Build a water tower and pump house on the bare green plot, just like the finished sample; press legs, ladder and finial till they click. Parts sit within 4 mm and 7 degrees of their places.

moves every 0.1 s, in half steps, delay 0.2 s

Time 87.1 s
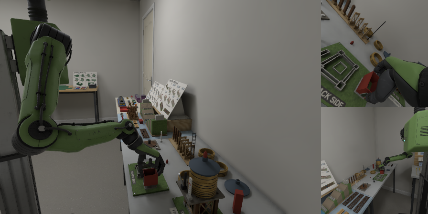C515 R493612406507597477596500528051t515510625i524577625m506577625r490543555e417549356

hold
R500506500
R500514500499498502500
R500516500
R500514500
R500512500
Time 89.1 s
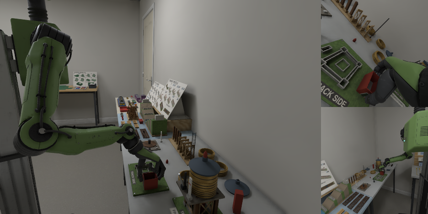C515 R493617406506597477596501529063t515505625i523583625m506583625r490542556e416551358

Rr500499506
R500498500
R500490500t500501500r500499503
R500480500499500498500
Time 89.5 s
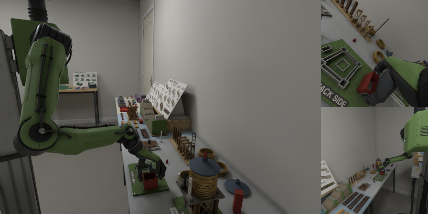C515 R493617406506597477596501529065t515506625i523586625m506587625r490541564e416551358

R498476499
R498474501499500498500
R498474501
R500476500499500498500
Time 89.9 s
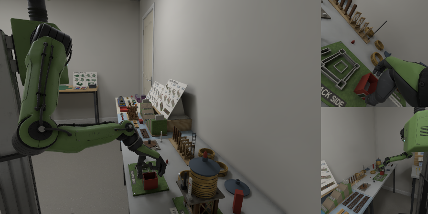C515 R492612406507597477596500529065t515506625i523586625m506587625r490541565e417549355

R500486500
R500494500
hold
hold
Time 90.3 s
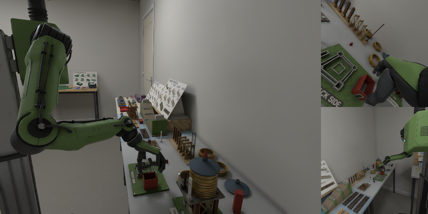C515 R492609406509597476596499529065t515507624i523586625m506587625r490541565e418547354

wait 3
R500500500
hold
hold
Ri500501500m500499500
Rt500496501i498506501m499487496
R500500500t500489500i495513500m499466479
Rt500484499i493515499m500462462
Rt500486498i494512498m501475461
R500500500m501491476
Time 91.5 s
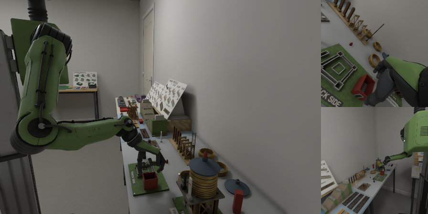C515 R492609406509597476596499529065t515499625i520597626m505560611r490541565e418547354

Rm501497490
Rm500499494
hold
hold
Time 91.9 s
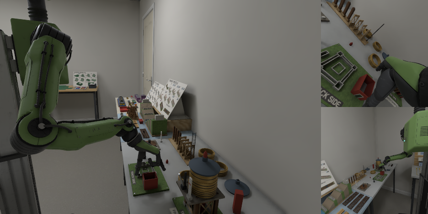C515 R493609406509597476596499529071t515488623i515604624m506543577r490541565e418547354

hold
R500500479498500499500t500509501i500493501
R502500455497500497500i500488501
R503506430t500508501
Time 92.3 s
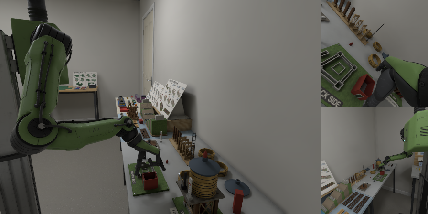C515 R493609404509597475596499529067t515490624i515601625m506543575r490541565e419546352

R504512414500502500500t500506500i500498499
R507516402t500502500
R508520398501500504500t500507501i500496501m500500498
R510522399502498507500t500502500i500498500m500501499
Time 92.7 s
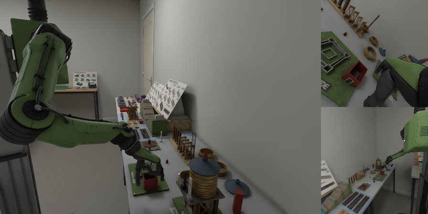C515 R494611387509596475596498528053t515500624i515594626m506543575r490541565e425529341

R510522399502498509500t500504500i500497500
R510522405502498509500t500507500i500494500m500500497r500500498
R509520417502498507500t500499500i500501500m500500501r500500501
R507514438503498505500
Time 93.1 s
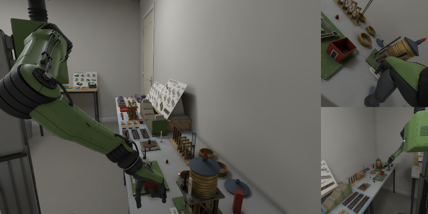C515 R496617363504597477595504530044t515506625i515587626m506544572r490541565e433514336

R504508455m500500502
R502504478
R500502494500500500500
hold
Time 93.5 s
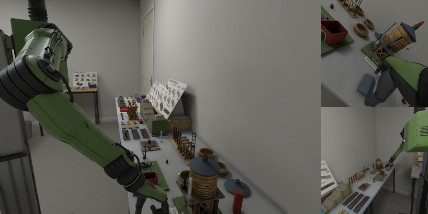C515 R497618355502598478595505531050t515502625i515591626m506544574r490541566e434512336

hold
R499502502502502499500
R499504502506506500500
R500512500507504498500
R500520500505500495500
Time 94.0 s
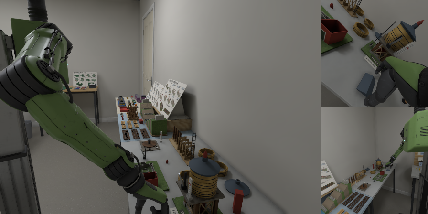C515 R497619356502598480596504529050t515502625i515591626m506544574r490541566e433513336

R498526499502498494500
R500524500
R500514500499500498500
hold
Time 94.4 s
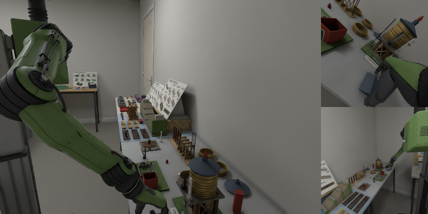C515 R497623355505598482596501530050t515502625i515591626m506544574r490541566e428520337

hold
Rt500503500i500498500
R500500500t500504500i500497500
hold
Rt500504500i500497500
Rt500504500
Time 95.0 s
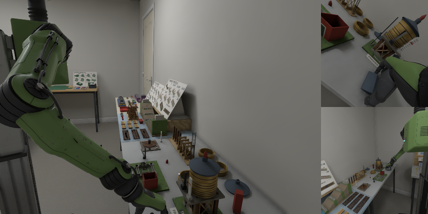C515 R497624355505598482596500529044t515507625i515588626m506544574r490541566e427521337

Ri500497500
Rt500503500i500497500
R499500502t500503500
Rt500503500i500497500
Rt500503500
Rt500499500i500500499
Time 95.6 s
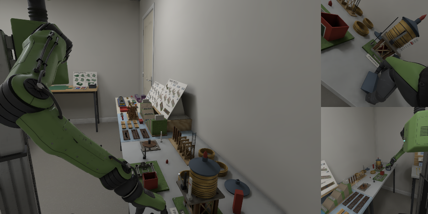C515 R497624356505598482596500529038t515511625i515584626m506544574r490541566e427521337

Rt500504500i500496500m500500499r500500499
Rt500508500i500492500m500500497r500500497
Rt500508499i500493500
Rt500509499i500492499m500500497r500500497
Rm500500497r500500497
